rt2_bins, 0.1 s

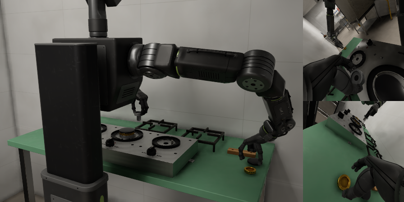R 325 -490 56, -1 0 -100, 34 94 0, 58, tips 12 4 105, 20 74 106, 5 74 105, -8 33 55, -18 33 50. L 357 28 175, -1 0 -100, 19 98 0, 37, tips 12 -14 104, 20 -63 105, 5 -64 105, -8 -35 47, -18 -35 43. Base. Camera -734 -637 521, 86 47 -22, 48 -88 -1

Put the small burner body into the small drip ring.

0 128 128 128 128 128 128 71 128 128 128 128 128 128 128 128 128 128 128 128 128 128 128 125 112 129 128 127 114 185 128 128 128 128 128 128 128 128 128 128 128 128 128 128 128 128 128 128
